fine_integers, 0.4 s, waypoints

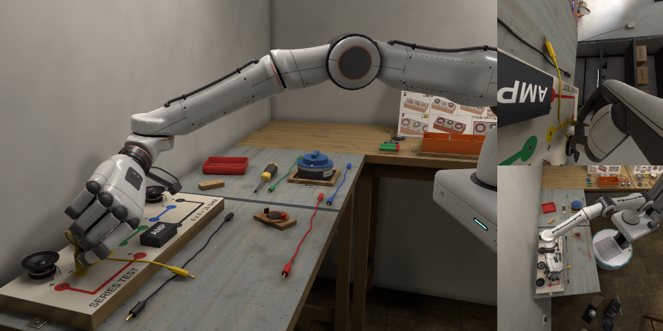R 910 156 859, 68 34 -64, -38 92 8, 0, tips 24 51 155, 26 78 158, 9 63 90, -14 60 81, -31 59 73. Base. Camera 641 865 1232, -4 -96 -29, -100 4 -2
91029,15581,85938,-4065,22516,2990,0,2388,5117,15520,2589,7767,15793,928,6346,9016,-1428,6043,8060,-3120,5865,7332,0,0,0

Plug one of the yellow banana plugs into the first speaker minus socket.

90947,15640,84828,-4063,22517,2993,21,2678,7225,14415,2991,5766,14499,929,6442,8891,-1432,6150,7909,-3107,5945,7262,0,-4,0
